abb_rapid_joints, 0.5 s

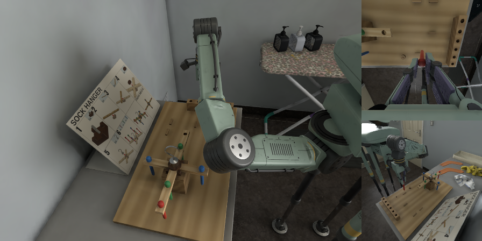R joints -25 111 60 101 -120 -113 104, 576 -213 228, 0 -1 -100, -21 -98 1, 16. Torso joints 591. Base. Camera 600 451 757, 9 -71 -70, -100 -4 -9
MoveAbsJ [-25.1,111.5,59.6,101.5,-119.5,-112.6,103.5], vmax, fine, tool0;
g_MoveTo 15.9;
Set_torso [591.1];
Set_base [0.0,0.0,0.0];

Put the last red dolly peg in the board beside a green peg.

MoveAbsJ [-35.5,113.3,60.9,92.8,-117.3,-115.3,122.2], vmax, fine, tool0;
g_MoveTo 0.1;
